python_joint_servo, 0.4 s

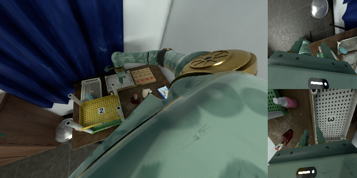R joints 50 46 -64 80 95 -95 -9, 471 -316 132, -4 6 -100, 92 -39 -6, 27. L joints 61 50 -56 89 106 -113 -82, 512 328 279, 8 -4 -100, 48 -87 7, 63. Torso joints 430. Base. Head -47 57. Camera 86 -52 704, 37 -40 -84, -74 -68 0
right.servo_j([0.880, 0.799, -1.110, 1.401, 1.666, -1.652, -0.162])
right.gripper.move(0.027)
left.servo_j([1.069, 0.867, -0.973, 1.555, 1.852, -1.979, -1.430])
left.gripper.move(0.063)
torso.move(0.430)
base.move(0.000, 0.000, 0.000)
head.move(-0.828, 0.990)

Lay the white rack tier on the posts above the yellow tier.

right.servo_j([0.824, 0.688, -1.130, 1.230, 1.478, -1.504, -0.146])
